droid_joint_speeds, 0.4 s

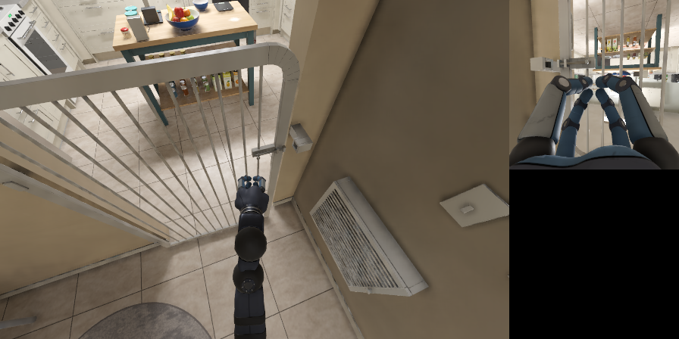R joints -3 12 113 6 -65 -49, 560 8 443, 87 0 -50, 35 71 61, 12, tips 0 -14 146, 14 0 147, 0 14 146, -14 0 147. Torso joints 470. Base. Head 0 58. Camera 269 0 994, 53 0 -85, 0 -100 0

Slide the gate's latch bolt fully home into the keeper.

[0.00, 0.00, 0.00, 0.00, 0.00, 0.00, 0.92, 0.000, 0.000, 0.000, 0.000, 0.000, 0.000, 0.000, 0.000, 0.000, 0.000, 0.000, 0.000, 0.000, 0.017, -0.059, 0.022, 0.00, 0.00]
